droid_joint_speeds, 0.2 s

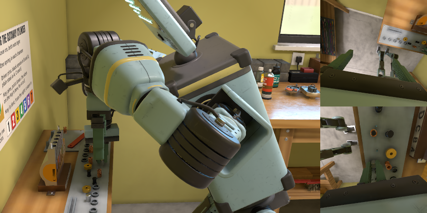R joints 135 20 -116 122 -85 65 -3, 368 -61 24, 0 0 -100, 99 17 0, 12. L joints 155 67 -94 124 120 -107 61, 352 307 267, 1 0 -100, 0 -100 0, 110. Torso joints 408. Base. Camera 310 1020 608, -12 -93 -34, -99 11 4

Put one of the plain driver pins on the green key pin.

[0.06, 0.04, 0.06, 0.01, 0.09, 0.05, -0.05, 1.00, 0.00, 0.00, 0.00, 0.00, 0.00, 0.00, 0.00, 0.00, 0.000, 0.000, 0.000, 0.00]
